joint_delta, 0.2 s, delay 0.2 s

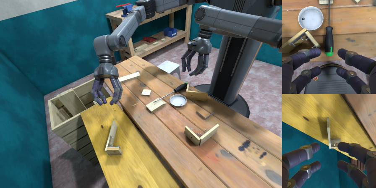R joints 85 32 -90 72 96 -45 -104, 884 -70 883, 43 50 -75, -76 65 0, 36, tips 22 -27 176, 22 27 176, -22 27 176, -22 -28 176. L joints 75 42 -82 133 -120 94 -7, 413 16 854, 36 -3 -93, -8 -100 0, 34, tips 22 27 176, 22 -26 176, -22 -26 176, -22 26 176. Torso joints 545. Camera 930 412 1304, -31 -66 -68, -82 55 -17

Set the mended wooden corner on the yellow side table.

R500500500500500500500499t500500500i500500500m500500500r500500500 L534492549500567541495500t500500500i500500500m500500500r500500500
